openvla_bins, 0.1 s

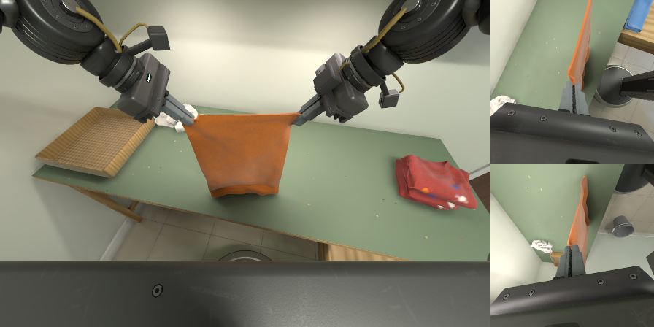R 124 -103 373, -48 35 80, 0 92 -40, 3. L -132 -103 372, 49 34 80, 1 92 -40, 3. Base. Head 0 54. Camera 1383, 0 -58 -81

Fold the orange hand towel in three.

128 127 137 125 128 128 10 128 127 138 126 127 130 0 128 128 128 128 128
